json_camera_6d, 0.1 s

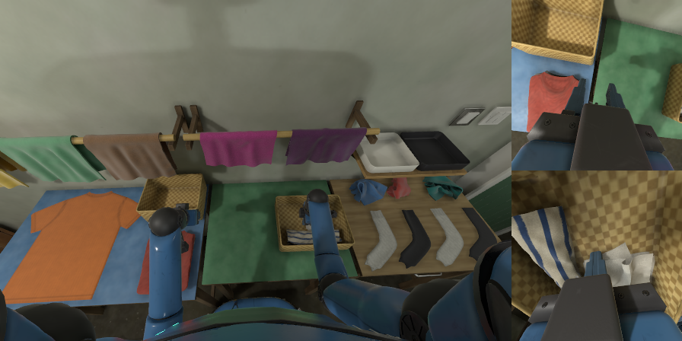R 236 245 927, 0 62 79, 5 -79 62, 0. L -240 168 731, -3 15 99, 100 -4 3, 40. Base. Head -3 52. Camera 1684, 0 -62 -78
{"right": {"position": [0.236, 0.245, 0.927], "rotation": [-0.999, -0.043, 0.030, 0.053, -0.786, 0.616], "gripper": 0.000}, "left": {"position": [-0.240, 0.168, 0.731], "rotation": [-0.042, -0.987, 0.154, 0.999, -0.037, 0.035], "gripper": 0.040}, "base": [0.000, 0.000, 0.000], "head": [-0.053, 0.900]}

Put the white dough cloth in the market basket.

{"right": {"position": [0.237, 0.237, 0.919], "rotation": [-0.999, -0.044, 0.029, 0.053, -0.781, 0.622], "gripper": 0.010}, "left": {"position": [-0.240, 0.168, 0.732], "rotation": [-0.042, -0.987, 0.154, 0.999, -0.037, 0.035], "gripper": 0.040}, "base": [0.000, 0.000, 0.000], "head": [-0.053, 0.900]}
